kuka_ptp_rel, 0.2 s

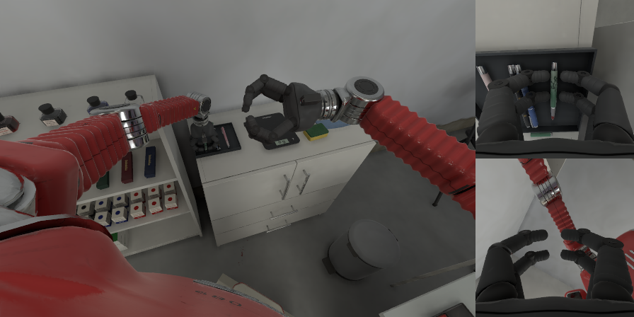R joints 67 13 -74 82 151 -63 154, 376 180 1227, -60 80 -2, -65 -50 -56, 17, tips 18 -17 131, 18 17 131, -18 17 131, -18 -17 131. L joints 54 37 -68 40 -108 68 131, 572 457 801, 0 1 -100, -64 77 0, 14, tips 19 15 131, 18 -15 131, -18 -15 130, -18 15 131. Torso joints 570. Camera 83 36 1489, 56 30 -77, 47 -88 0

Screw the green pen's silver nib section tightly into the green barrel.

R: GRIP(18.3)
L: GRIP(14.1)
